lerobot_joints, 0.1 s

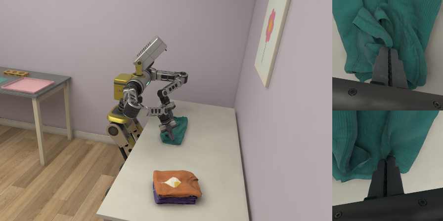R joints 102 75 -124 137 -130 63 -42, 370 -268 811, 42 0 -91, 82 42 39, 2. L joints 91 13 -106 131 -123 90 19, 319 14 829, 44 -1 -90, -88 21 -43, 2. Torso joints 329. Base. Camera 530 -1844 1735, -13 90 -41, 98 18 8
{"right_j1.pos": 102.1, "right_j2.pos": 74.9, "right_j3.pos": -124.4, "right_j4.pos": 137.3, "right_j5.pos": -130.1, "right_j6.pos": 63.0, "right_j7.pos": -41.6, "right_grip.pos": 2, "left_j1.pos": 90.5, "left_j2.pos": 13.4, "left_j3.pos": -105.7, "left_j4.pos": 130.7, "left_j5.pos": -122.6, "left_j6.pos": 90.4, "left_j7.pos": 18.6, "left_grip.pos": 2, "t1.pos": 329.2, "forward.pos": 0.0, "left.pos": 0.0, "turn_left.pos": 0.0}

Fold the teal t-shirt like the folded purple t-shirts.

{"right_j1.pos": 102.2, "right_j2.pos": 74.7, "right_j3.pos": -124.3, "right_j4.pos": 137.2, "right_j5.pos": -129.6, "right_j6.pos": 63.4, "right_j7.pos": -41.8, "right_grip.pos": 22, "left_j1.pos": 90.5, "left_j2.pos": 13.1, "left_j3.pos": -105.5, "left_j4.pos": 130.4, "left_j5.pos": -122.2, "left_j6.pos": 90.6, "left_j7.pos": 18.7, "left_grip.pos": 22, "t1.pos": 329.2, "forward.pos": -0.1, "left.pos": 0.0, "turn_left.pos": 0.0}
